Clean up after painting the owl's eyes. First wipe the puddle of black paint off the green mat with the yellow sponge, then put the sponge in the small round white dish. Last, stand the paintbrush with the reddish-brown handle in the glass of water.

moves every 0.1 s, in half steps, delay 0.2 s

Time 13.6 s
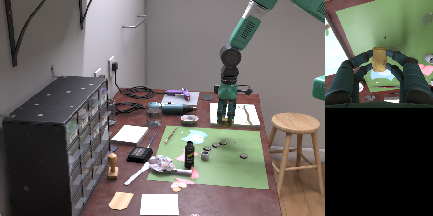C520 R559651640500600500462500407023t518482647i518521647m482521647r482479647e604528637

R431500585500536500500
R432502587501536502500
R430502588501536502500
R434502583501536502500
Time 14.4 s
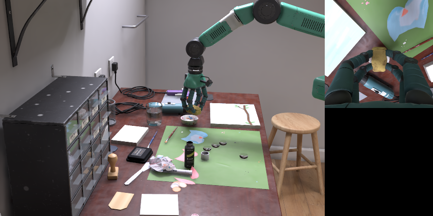C520 R532652674500600499422500437023t518482647i518521647m482521647r482479647e596554657

R496512505
R498504501
hold
hold
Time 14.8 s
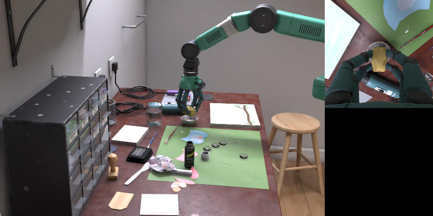C520 R530655676500600500418500443023t518482647i518521647m482521647r482479647e595558658

hold
R499510498
R497522499
R497530499
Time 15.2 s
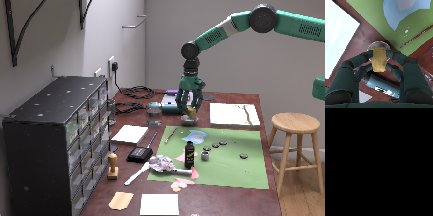C520 R530655676500600500418500443023t518482647i518521647m482521647r482479647e595558658

R500528500
R500516500t500499500i500500499m500500499r500500499
Rt500494500i500504500m500505500r500496500
Rt500490499i500507499m500507500r500493500
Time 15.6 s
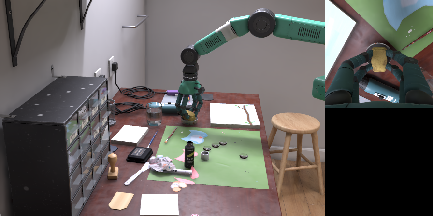C520 R530661676500600500418500443023t518482647i518521647m482521647r482479647e595562658

Rt500491499i500506499m500507500r500493500
Rt500494499i500505499m500506500r500494500
Rt500498500i500502500m500502500r500497500
Rr500499500
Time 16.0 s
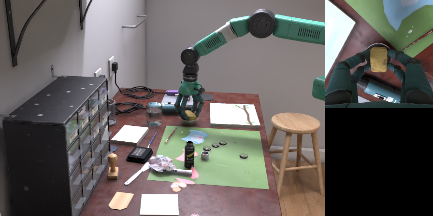C520 R530661676500600500418500443040t518472647i518528646m482528647r482472647e594563658

R500498500r500501500
R500490500
R500480500
R500474500
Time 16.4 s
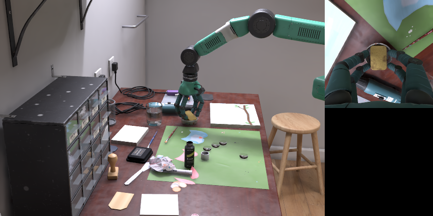C520 R530661676500600500418500443042t518471647i518529647m482529647r482471647e594563658

R500476500
R500486500
hold
R500500500
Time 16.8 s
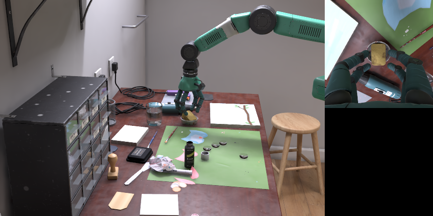C520 R530656676500600500418500443042t518471647i518529647m482529647r482471647e595560658

Rt500510500i500490500m500495500r500505500
hold
Rt500505500i500495500m500495500r500505500
Rt500503500i500496500m500495500r500505500
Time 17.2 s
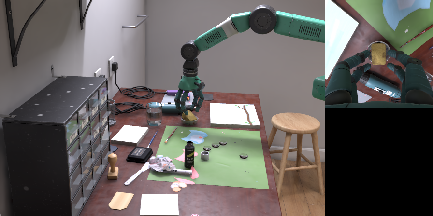C520 R530656676500600500418500443034t518476647i518525647m482527647r482473647e595559658

Rm500495500r500505500
Ri500497499m500497499r500502499
Rt500506498i500491497m500492497r500508497
Rt500501500i500499500m500498500r500502500
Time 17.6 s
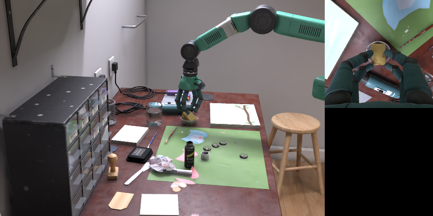C520 R530656676500600500418500443023t518481647i518520647m482521647r482479647e595559658

R500504500t500499500i500501501
R500508500
R500514500
R500518500
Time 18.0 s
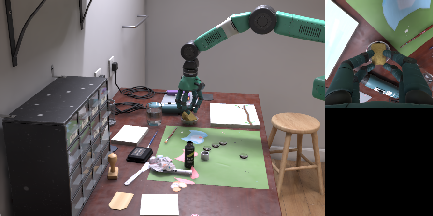C520 R530656676500600500418500443020t518482646i518518646m482519646r482481646e595559658

R500520500
R500518500
R500512500
R502506499
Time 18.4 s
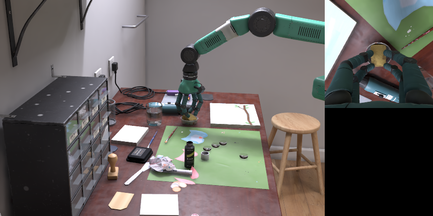C520 R530660676500600500418500443022t518481646i518518647m482519646r482481646e595562658

hold
hold
hold
R500488500t500488500i500513500m500514500r500486500
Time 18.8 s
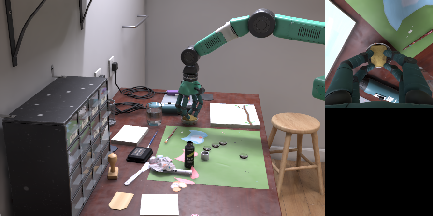C520 R530661676500600500418500443022t518481646i518519647m482519647r482481646e595563658

R499470498t500481500i500520500m500524500r500476500
R495442496
R492418491m500510500r500489500
R489402486i500504500m500501500r500499500
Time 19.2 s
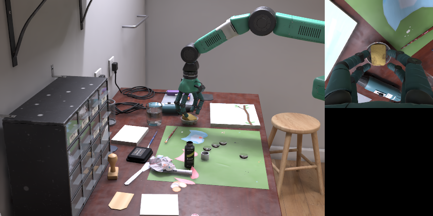C520 R530657676500600500418500443048t518467647i518531647m482534647r482466647e595561658

R488394481
R488400481
R487408482
R490432487
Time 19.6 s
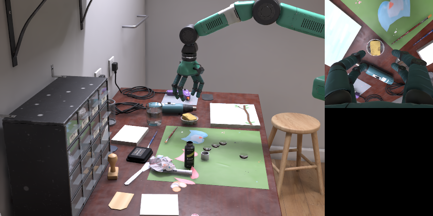C520 R528636673499600500418500443060t518462646i518538647m482539647r482461647e597550656

R493458493
R496482498
R499494498
hold
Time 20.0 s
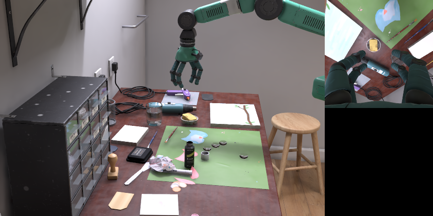C520 R526624670500600500418500443060t518462646i518538647m482539647r482461647e598546654

hold
hold
Rt500495502i500505501m500505501r500495501
Rt500483503i500517502m500516502r500484502
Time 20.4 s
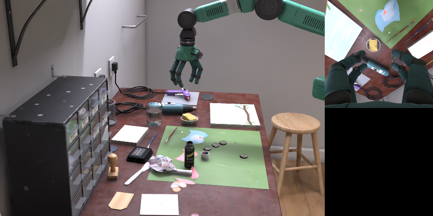C520 R526623670500600500418500443060t518462646i518538647m482539647r482461647e598546654

Rt500473502i500528501m500528501r500472501
Rt500471499i500530499m500530499r500470499
Ri500521497
Rt500489498i500511498m500510498
